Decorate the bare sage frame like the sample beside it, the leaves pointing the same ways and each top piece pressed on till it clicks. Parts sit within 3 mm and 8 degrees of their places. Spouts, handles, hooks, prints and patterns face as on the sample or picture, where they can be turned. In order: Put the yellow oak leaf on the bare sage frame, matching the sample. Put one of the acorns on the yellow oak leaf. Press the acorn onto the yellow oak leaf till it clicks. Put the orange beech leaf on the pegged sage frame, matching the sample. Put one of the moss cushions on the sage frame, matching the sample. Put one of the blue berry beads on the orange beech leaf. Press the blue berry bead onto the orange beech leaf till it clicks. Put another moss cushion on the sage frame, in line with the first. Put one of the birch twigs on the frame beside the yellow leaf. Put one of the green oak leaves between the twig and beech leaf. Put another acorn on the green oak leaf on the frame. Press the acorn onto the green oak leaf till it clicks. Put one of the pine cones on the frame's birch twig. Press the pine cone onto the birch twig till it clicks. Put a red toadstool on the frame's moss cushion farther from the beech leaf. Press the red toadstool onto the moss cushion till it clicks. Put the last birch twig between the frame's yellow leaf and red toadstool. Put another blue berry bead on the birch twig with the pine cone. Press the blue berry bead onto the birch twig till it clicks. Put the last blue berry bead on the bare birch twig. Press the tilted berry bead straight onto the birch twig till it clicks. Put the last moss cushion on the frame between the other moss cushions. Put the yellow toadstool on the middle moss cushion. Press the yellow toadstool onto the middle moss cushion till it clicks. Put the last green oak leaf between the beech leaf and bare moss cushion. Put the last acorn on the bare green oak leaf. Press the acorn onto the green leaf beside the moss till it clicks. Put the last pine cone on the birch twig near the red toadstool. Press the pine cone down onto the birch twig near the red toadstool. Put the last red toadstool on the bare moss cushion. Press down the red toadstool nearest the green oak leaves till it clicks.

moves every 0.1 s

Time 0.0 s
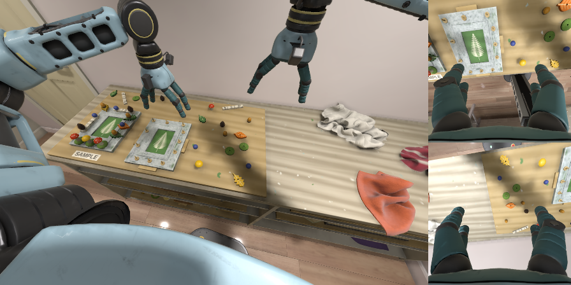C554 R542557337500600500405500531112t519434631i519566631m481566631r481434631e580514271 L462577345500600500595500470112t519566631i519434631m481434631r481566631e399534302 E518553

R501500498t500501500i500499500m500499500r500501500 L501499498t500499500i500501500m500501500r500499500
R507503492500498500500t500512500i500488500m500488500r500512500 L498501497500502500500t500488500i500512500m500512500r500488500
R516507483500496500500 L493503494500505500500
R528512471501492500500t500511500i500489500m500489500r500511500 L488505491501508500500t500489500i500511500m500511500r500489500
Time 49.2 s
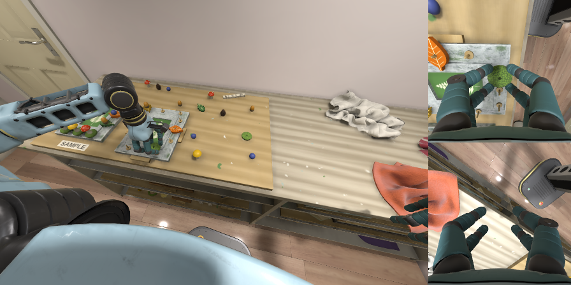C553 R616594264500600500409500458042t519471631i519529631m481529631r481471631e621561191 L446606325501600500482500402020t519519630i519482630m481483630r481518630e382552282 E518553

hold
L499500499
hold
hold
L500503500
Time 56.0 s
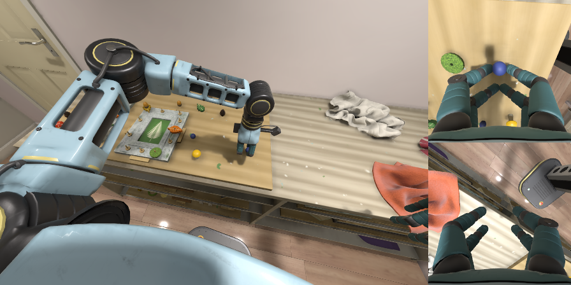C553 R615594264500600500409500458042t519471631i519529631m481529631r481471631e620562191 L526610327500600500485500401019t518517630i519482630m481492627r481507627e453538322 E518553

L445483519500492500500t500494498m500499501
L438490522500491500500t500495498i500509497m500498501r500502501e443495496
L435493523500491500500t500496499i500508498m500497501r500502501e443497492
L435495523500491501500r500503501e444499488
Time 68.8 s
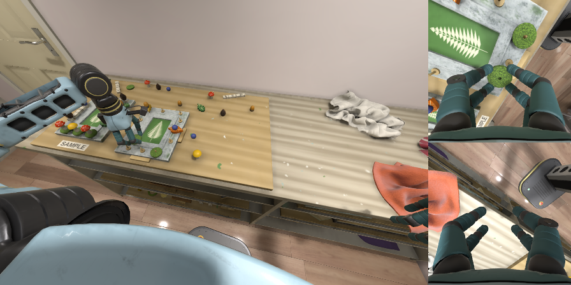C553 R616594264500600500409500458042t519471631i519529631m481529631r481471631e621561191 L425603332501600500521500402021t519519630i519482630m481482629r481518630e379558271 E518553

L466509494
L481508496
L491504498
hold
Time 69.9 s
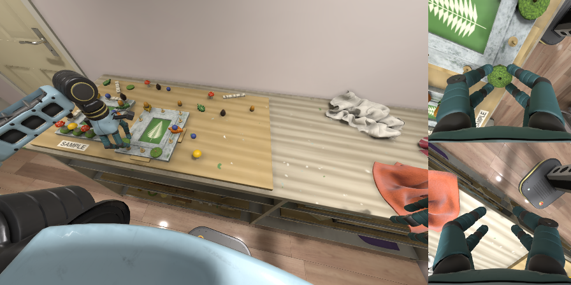C553 R616594264500600500409500458042t519471631i519529631m481529631r481471631e621561191 L416606331500600500521500402021t519519630i519482630m481482629r481518630e379562265 E518553

L501499499
hold
L500499499
hold
L499501499i501509497m501507498r501491496
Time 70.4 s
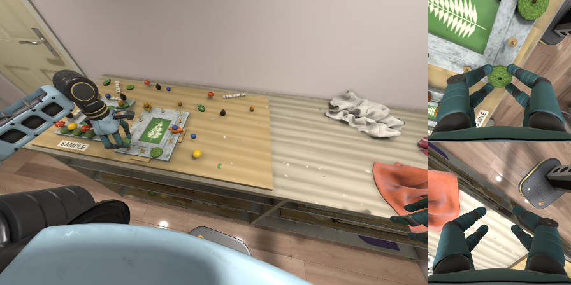C553 R616594264500600500409500458042t519471631i519529631m481529631r481471631e621561191 L416606331500600500521500402021t519519630i519482630m481482629r481518630e379562265 E518553

L500504499
L500507499
L500510499
L500511499
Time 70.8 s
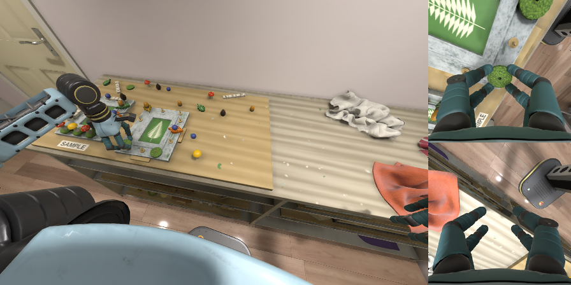C553 R616594264500600500409500458042t519471631i519529631m481529631r481471631e621561191 L416609331500600500521500402021t519519630i519482630m481482629r481518629e379562265 E518553

L500512499
L500511499
L500509499
L500506499
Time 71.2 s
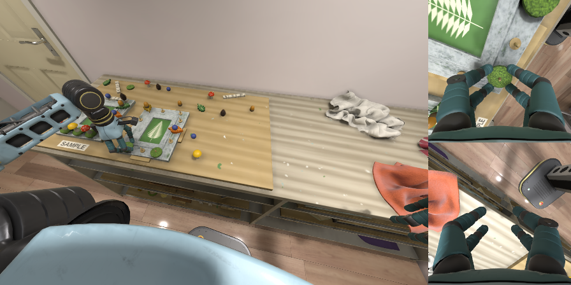C553 R616594264500600500409500458042t519471631i519529631m481529631r481471631e621561191 L416613331500600500521500402021t519519630i519482630m481482629r481518629e379562264 E518553

hold
hold
hold
Lt500497499i501507498m501505499r501493498
Lt500499500i500502500m500502500r500498500
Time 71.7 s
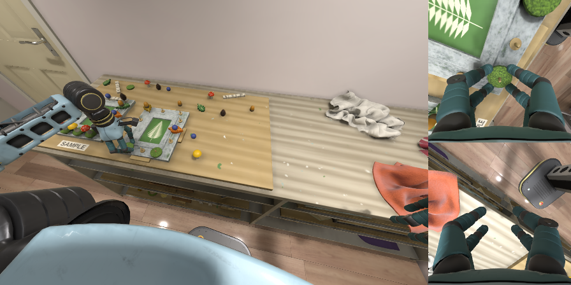C553 R616594264500600500409500458042t519471631i519529631m481529631r481471631e621561191 L416613331500600500521500402021t519519630i519481630m481482630r481518629e379562264 E518553

Lt500501500i500499500m500499500r500501500
Lt500503500i500497500m500497500r500503500
Lt500504500i500497500m500496500r500503500
hold
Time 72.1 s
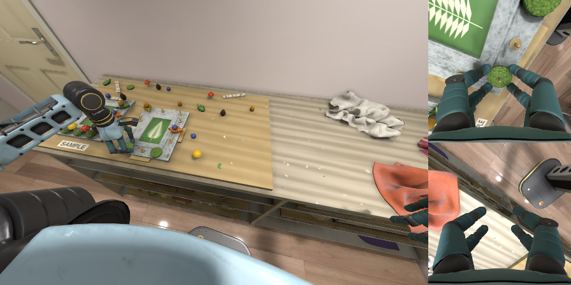C553 R616594264500600500409500458042t519471631i519529631m481529631r481471631e621561191 L416613331500600500521500402028t519522630i519478630m481479630r481521630e379562264 E518553

Lt500501500
Lt500501500i500498500r500501500
L500499499t500502501i500497501m500498501r500503501
L501492499500499500500m500497501
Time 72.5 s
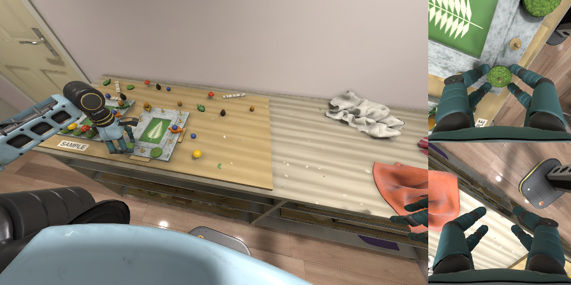C553 R616594264500600500409500458042t519471631i519529631m481529631r481471631e621561191 L416613331500600500521500402032t519524631i519476631m481477630r481523630e379562264 E518553

L502484498t500504501i500495501m500495501r500505501
L505472496500497500500i500496500
L509464493500496500500r500504500e501501505
L512459491500494500500m500498500
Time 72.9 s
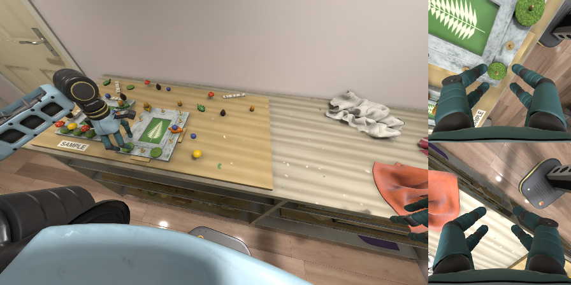C553 R616594264500600500409500458042t519471631i519529631m481529631r481471631e621561191 L418603329500600500525500403039t519527631i519472631m481473631r481527631e379562265 E518553

L514460490500493500500
L517472489500492500500
L519486488499491500500
L514496491499493500500
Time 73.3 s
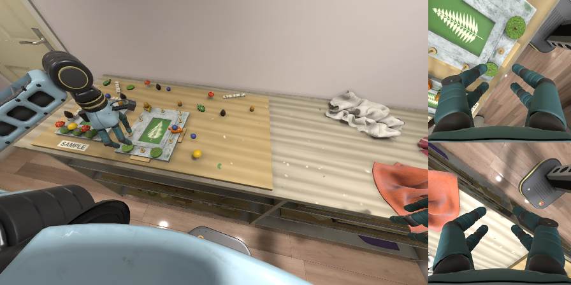C553 R616594264500600500409500458042t519471631i519529631m481529631r481471631e620561191 L424594326500600500534500406039t519527631i519472631m481472631r481528631e379560268 E518553

hold
hold
hold
hold
B500500504
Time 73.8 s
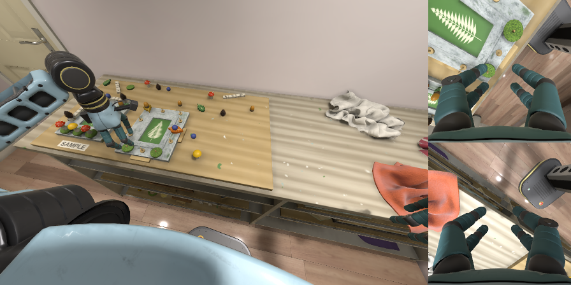C553 R616594264500600500409500458042t519471631i519529631m481529631r481471631e621561191 L425594325500600500536500407039t519527631i519472631m481472631r481528631e379560268 E518553

B501501512
B502502521
B503503529
B504504537
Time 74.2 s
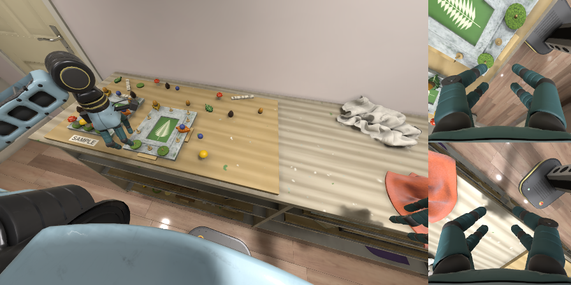C553 R616594264500600500409500458042t519471631i519529631m481529631r481471631e620561189 L425594325500600500536500407039t519527631i519472631m481472631r481528631e380560270 E518553

B505505545
B505505552
B505506558
B506507564
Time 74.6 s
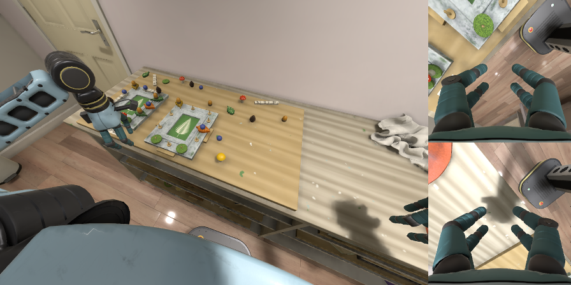C553 R616595264500600500409500458042t519471631i519529631m481529631r481471631e620561188 L425594325500600500536500407039t519527631i519472631m481472631r481528631e380560271 E518553

B507507569
B507507574
B507508578
B507509581
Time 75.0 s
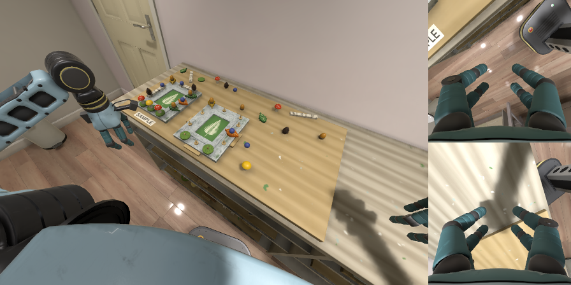C553 R616595264500600500409500458042t519471631i519529631m481529631r481471631e620561187 L425594325500600500536500407039t519527631i519472631m481472631r481528631e380560271 E518553

B508509583
B508509584
B508509584
B508508583
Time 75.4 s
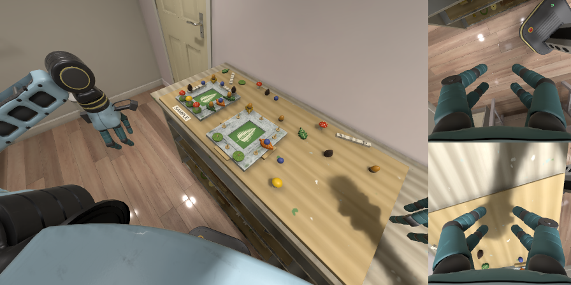C554 R616594264500600500409500458042t519471631i519529631m481529631r481471631e620561187 L425594325500600500536500407039t519527631i519472631m481472631r481528631e381560271 E518553

B507508581
B507508579
B507508576
B507507572
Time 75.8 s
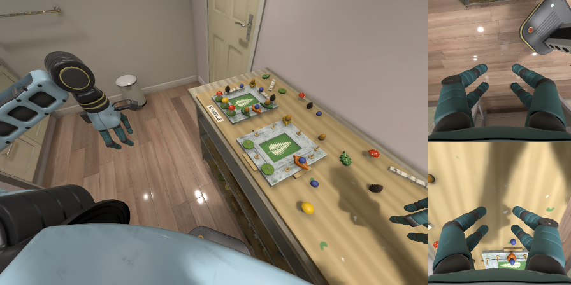C553 R616594264500600500409500458042t519471631i519529631m481529631r481471631e621561191 L425594325500600500536500407039t519527631i519472631m481472631r481528631e379560268 E518553

B506507567
B506507561
L500499498 B506506555
B505505548
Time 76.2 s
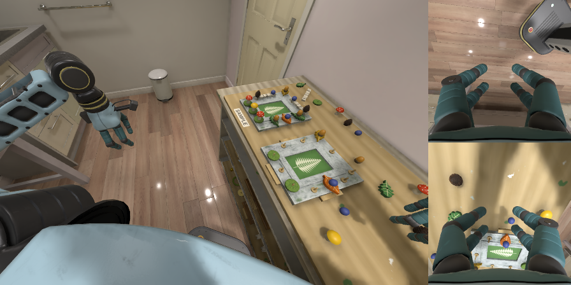C553 R616594264500600500409500458042t519471631i519529631m481529631r481471631e620561189 L425594325500600500536500407039t519527631i519472631m481472631r481528631e380560270 E518553

B504504540
B503503532
B502502524
B501501516
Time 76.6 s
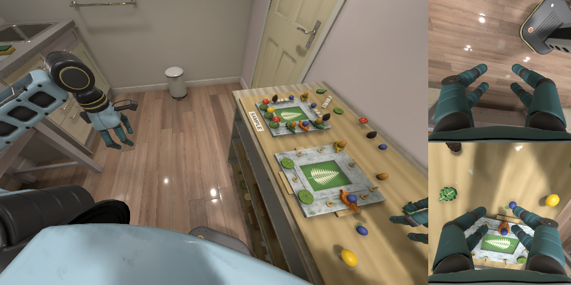C554 R616594264500600500409500458042t519471631i519529631m481529631r481471631e620561190 L425594325500600500536500407039t519527631i519472631m481472631r481528631e379560269 E518553

B501501508
hold
hold
hold
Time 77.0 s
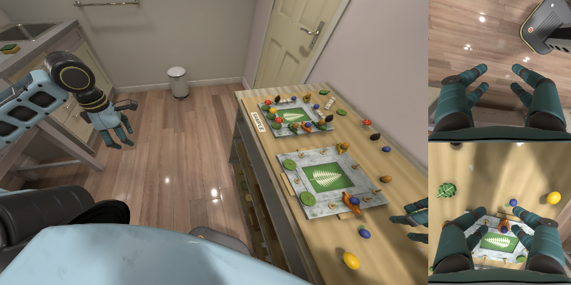C553 R616594264500600500409500458042t519471631i519529631m481529631r481471631e621561191 L425594325500600500536500407039t519527631i519472631m481472631r481528631e379560268 E518553

hold
E495500
E477500
E448500
E414500
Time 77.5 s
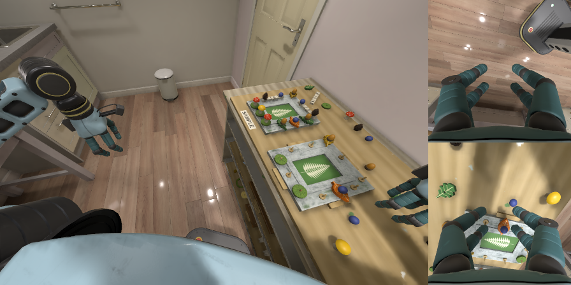C553 R613594273500600500413500451042t519471631i519529631m481529631r481471631e623561201 L418594319500600500543500410039t519527631i519472631m481472631r481528631e377560258 E513553

E384500
E363500
E354500
E358500
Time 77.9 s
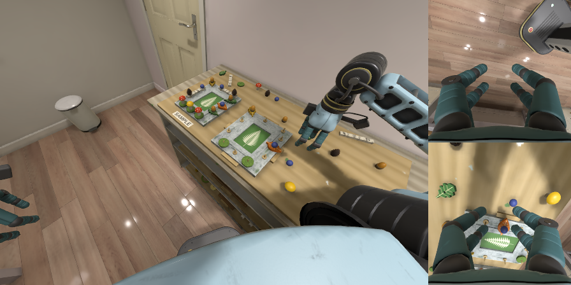C553 R569594331500600500457500410042t519471631i519529631m481529631r481471631e619561277 L384594256500600500587500451039t519527631i519472631m481472631r481528631e384560182 E478553

E373500
E400500
E435500
hold
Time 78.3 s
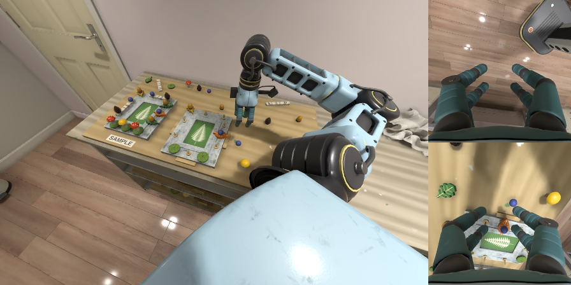C553 R524594350500600500497500400042t519471631i519529631m481529631r481471631e591561321 L384594207500600500600500490039t519527631i519472631m481472631r481528631e414560140 E455553

hold
hold
hold
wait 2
R510500509
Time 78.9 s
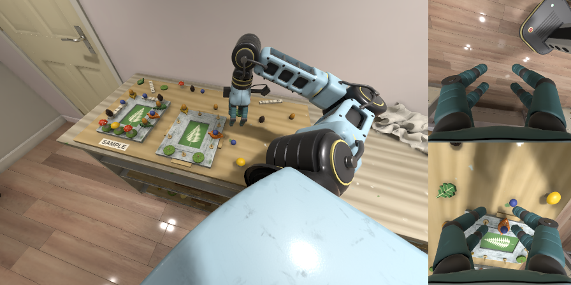C553 R521594350500600500500500400042t519471631i519529631m481529631r481471631e589561324 L385594204500600500600500493039t519527631i519472631m481472631r481528631e417560137 E453553

R521500520500499500500e508501491
R533502532500498500500e510498488
R540505540
R544508544501498500500
